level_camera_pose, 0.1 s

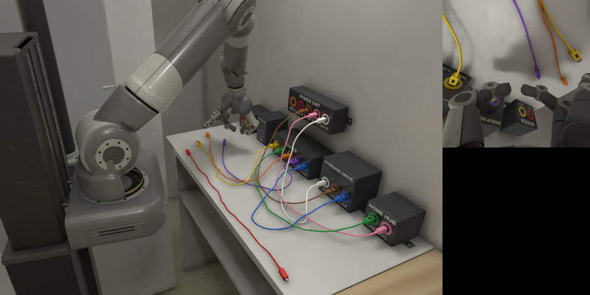R 63 572 1204, 7 97 22, -88 -4 46, 17, tips 0 -22 158, 30 125 157, 0 19 160, -30 125 157. Camera 648, 0 47 88, 100 0 0
R516643551507597522412496546017t500500500i500500500m500500500r500500500

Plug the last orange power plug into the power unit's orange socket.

R508644558500597523402496518017
